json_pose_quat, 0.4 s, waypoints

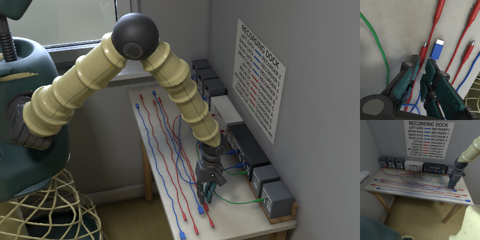R 570 -457 797, -10 1 -99, -98 15 10, 14. Base. Camera 76 -1419 1904, 31 75 -59, 92 -39 0
{"arm": {"position": [0.570, -0.457, 0.797], "rotation": [0.036, 0.653, -0.756, -0.037], "gripper": 0.014}, "base": [0.000, 0.000, 0.000]}

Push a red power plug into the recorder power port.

{"arm": {"position": [0.578, -0.454, 0.781], "rotation": [0.065, 0.651, -0.753, -0.074]}}
